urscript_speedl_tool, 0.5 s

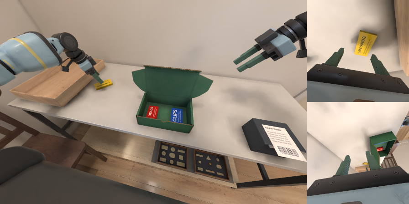R 345 204 384, -51 84 16, -25 3 -97, 47. L -323 353 511, 25 95 16, -56 0 83, 82. Base. Camera 429, 0 74 67, 100 0 0

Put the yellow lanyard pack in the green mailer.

speedl(in_tool([0.000, 0.000, 0.000, 0.00, 0.00, 0.00]), a=5) # right
rq_move(146) # right
speedl(in_tool([0.008, 0.019, 0.000, 0.00, -0.01, 0.02]), a=5) # left
rq_move(65) # left
set_base([0.000, 0.000, 0.000])
